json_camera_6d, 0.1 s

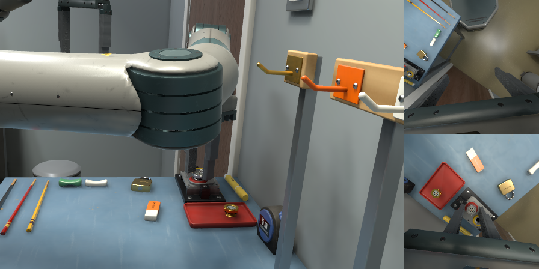R -6 74 818, -8 96 26, -73 -23 64, 40. L -294 -192 976, -8 96 26, -83 -21 51, 128. Camera 340, 8 -96 -26
{"right": {"position": [-0.006, 0.074, 0.818], "rotation": [-0.677, 0.140, -0.723, -0.732, -0.232, 0.640], "gripper": 0.040}, "left": {"position": [-0.294, -0.192, 0.976], "rotation": [-0.547, 0.174, -0.819, -0.833, -0.209, 0.512], "gripper": 0.128}}

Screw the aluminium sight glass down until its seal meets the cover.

{"right": {"position": [-0.006, 0.074, 0.818], "rotation": [-0.631, 0.153, -0.761, -0.772, -0.224, 0.595], "gripper": 0.040}, "left": {"position": [-0.294, -0.192, 0.976], "rotation": [-0.547, 0.175, -0.819, -0.833, -0.208, 0.512], "gripper": 0.128}}
